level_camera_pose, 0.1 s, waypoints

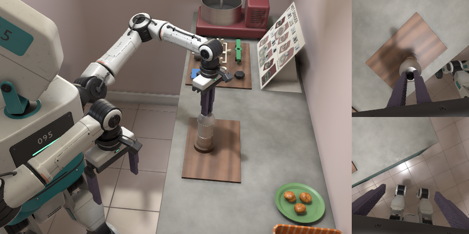R -166 856 685, 0 100 0, -65 0 -76, 128. L 116 924 1085, 0 100 0, -65 0 -76, 18. Base. Camera 1122, 0 66 75, 100 0 0
R459714421500600500435500424128 L529731521500600500435500424018 B500500500

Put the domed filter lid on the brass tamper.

R458714421 L529732521500600500435500424009 B499500500
